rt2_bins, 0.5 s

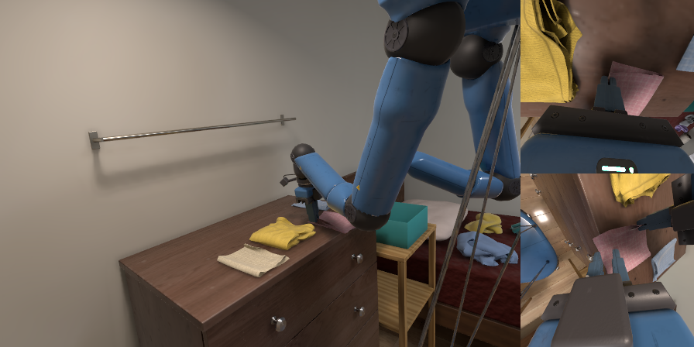R 349 -37 240, 57 10 -82, 82 -13 55, 20. L 485 -20 216, 0 -15 -99, 0 -99 15, 2. Base. Camera -79 763 558, 70 -69 -18, -71 -70 -10

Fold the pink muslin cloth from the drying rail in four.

0 128 128 128 128 128 128 200 132 121 137 137 127 128 255 128 128 128
